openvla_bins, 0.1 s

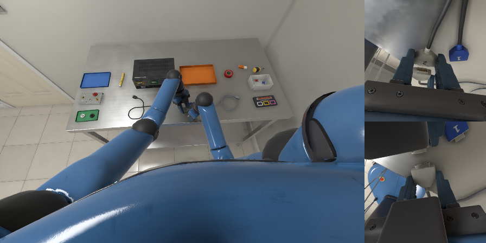R 66 -31 837, -15 28 95, 72 -63 30, 38. L 15 -77 856, 25 63 74, 71 -63 30, 38. Camera 1629, 0 -42 -91

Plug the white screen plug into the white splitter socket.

127 128 128 128 128 128 0 128 128 128 128 128 128 77
